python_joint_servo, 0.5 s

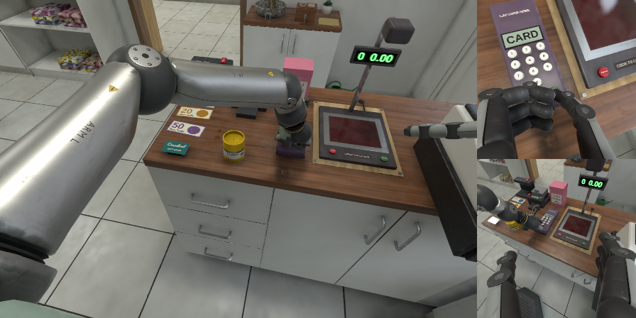R joints 5 102 21 137 -50 2 -149, 516 -268 348, 71 36 -60, 47 -88 3, 126, tips 0 -75 145, 23 74 147, 0 74 147, -23 74 147. L joints 96 3 -116 65 -44 -4 -135, 730 -57 58, 47 -23 -85, -37 -93 5, 0, tips 0 0 145, 23 -11 108, 0 -11 108, -23 -11 108. Torso joints 781. Camera 132 14 606, 66 14 -74, 21 -98 0
right.servo_j([0.089, 1.787, 0.360, 2.393, -0.868, 0.029, -2.601])
right.gripper.move(0.126)
right.move_thumb(0.000, -0.075, 0.145)
right.move_index(0.023, 0.074, 0.147)
right.move_middle(0.000, 0.074, 0.147)
right.move_ring(-0.023, 0.074, 0.147)
left.servo_j([1.672, 0.057, -2.029, 1.140, -0.764, -0.075, -2.349])
left.gripper.move(0.000)
left.move_thumb(0.000, 0.000, 0.145)
left.move_index(0.023, -0.011, 0.108)
left.move_middle(0.000, -0.011, 0.108)
left.move_ring(-0.023, -0.011, 0.108)
torso.move(0.781)

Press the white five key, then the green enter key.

right.servo_j([0.091, 1.786, 0.360, 2.395, -0.869, 0.029, -2.600])
left.servo_j([1.776, 0.139, -1.979, 1.311, -0.839, -0.092, -2.287])
left.move_thumb(0.000, 0.000, 0.146)
left.move_index(0.023, -0.012, 0.108)
left.move_middle(0.000, -0.012, 0.109)
left.move_ring(-0.023, -0.012, 0.108)
